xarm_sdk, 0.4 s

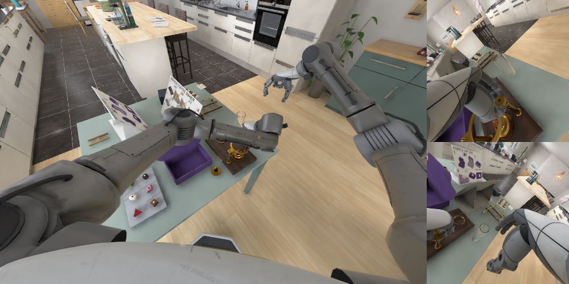R 784 -199 335, 0 0 -100, 55 84 0, 74, tips 11 6 134, 25 96 136, 7 96 135, -11 43 72. L 655 -110 153, 0 0 -100, -86 -50 0, 18, tips 16 -32 134, 26 -68 135, 7 -65 135, -11 -44 69. Base. Camera 134 9 737, 62 9 -78, 14 -99 0
right.set_servo_cartesian([783.8, -199.2, 334.9, 179.9, 0.1, 146.8])
right.set_gripper_position(604)
right.move_thumb(11.3, 6.0, 134.1)
right.move_index(25.4, 95.8, 135.6)
right.move_middle(6.6, 95.8, 135.1)
right.move_ring(-10.7, 43.3, 71.6)
left.set_servo_cartesian([655.2, -110.2, 153.3, -179.9, 0.2, -59.7])
left.set_gripper_position(147)
left.move_thumb(15.6, -32.0, 133.5)
left.move_index(25.9, -67.6, 135.4)
left.move_middle(6.8, -64.7, 134.6)
left.move_ring(-11.0, -43.8, 69.1)
base.move(0.0, 0.0, 0.0)

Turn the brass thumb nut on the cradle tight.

right.set_servo_cartesian([783.6, -199.3, 335.0, 179.8, 0.1, 146.8])
right.move_index(25.3, 95.9, 135.6)
right.move_middle(6.6, 96.3, 135.1)
right.move_ring(-10.7, 43.3, 71.9)
left.set_servo_cartesian([656.1, -110.2, 154.2, -180.0, -0.2, -73.1])
left.set_gripper_position(9)
left.move_thumb(18.6, -65.3, 120.5)
left.move_index(22.9, -49.5, 129.4)
left.move_middle(5.8, -49.4, 127.7)
left.move_ring(-11.0, -43.8, 65.1)
